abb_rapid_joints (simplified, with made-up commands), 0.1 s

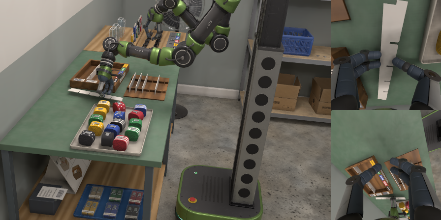R joints -16 0 134 -27 -92 -155, 476 -170 211, 13 -5 -99, -93 35 -14, 18, tips 0 -18 146, 12 17 147, -12 17 147. L joints -5 23 71 -40 -90 -97, 620 245 20, 0 0 -100, 17 99 0, 21, tips 0 21 129, 12 -17 130, -12 -17 131. Torso joints 702. Base. Camera 158 1987 845, 9 -89 -44, -99 -13 7
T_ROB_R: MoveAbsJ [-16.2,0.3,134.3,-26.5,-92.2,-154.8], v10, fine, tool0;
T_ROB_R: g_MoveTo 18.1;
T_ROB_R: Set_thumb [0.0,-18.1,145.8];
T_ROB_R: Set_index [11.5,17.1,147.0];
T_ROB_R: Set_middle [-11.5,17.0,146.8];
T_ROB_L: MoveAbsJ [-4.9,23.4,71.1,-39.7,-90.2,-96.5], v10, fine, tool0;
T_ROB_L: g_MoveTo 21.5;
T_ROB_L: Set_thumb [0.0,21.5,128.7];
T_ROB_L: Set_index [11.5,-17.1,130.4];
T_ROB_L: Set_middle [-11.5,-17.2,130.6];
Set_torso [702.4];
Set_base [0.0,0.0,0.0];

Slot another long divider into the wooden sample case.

T_ROB_R: g_MoveTo 17.9;
T_ROB_R: Set_thumb [0.0,-17.4,145.6];
T_ROB_R: Set_index [11.5,17.2,146.9];
T_ROB_R: Set_middle [-11.5,17.1,146.8];
T_ROB_L: MoveAbsJ [-4.9,23.4,72.7,-39.7,-91.4,-97.6], v80, fine, tool0;
T_ROB_L: g_MoveTo 6.5;
T_ROB_L: Set_thumb [0.0,18.4,127.5];
T_ROB_L: Set_index [11.5,-15.4,129.8];
T_ROB_L: Set_middle [-11.5,-15.2,130.0];
